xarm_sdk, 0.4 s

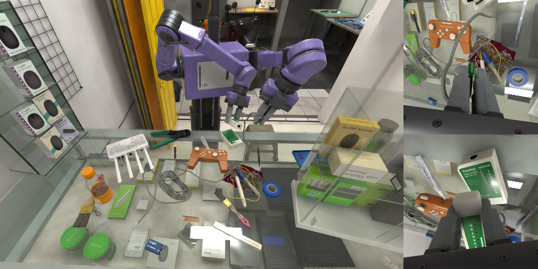R 398 2 1101, 38 -32 -87, 6 94 -32, 31. L 582 22 1245, -13 -33 -93, 44 83 -35, 10. Base. Camera 1011 -256 1608, -73 15 -67, 20 98 -1
right.set_servo_cartesian([398.2, 2.4, 1100.7, -159.6, 22.4, -175.7])
right.set_gripper_position(277)
left.set_servo_cartesian([581.9, 21.9, 1244.6, -159.3, 2.4, 152.9])
left.set_gripper_position(95)
base.move(0.0, 0.0, 0.0)

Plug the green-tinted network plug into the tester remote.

right.set_servo_cartesian([391.0, -52.0, 1114.6, -150.0, 29.8, -169.4])
right.set_gripper_position(2)
left.set_servo_cartesian([523.6, -20.2, 1194.8, -151.7, -20.8, 158.4])
left.set_gripper_position(2)
